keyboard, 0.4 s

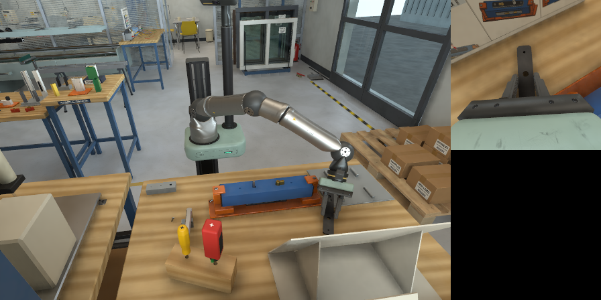R 345 695 634, -23 82 -53, -95 -6 32, 33. Base. Camera 716, -2 54 84, 100 4 0

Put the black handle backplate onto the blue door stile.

> r10 x33
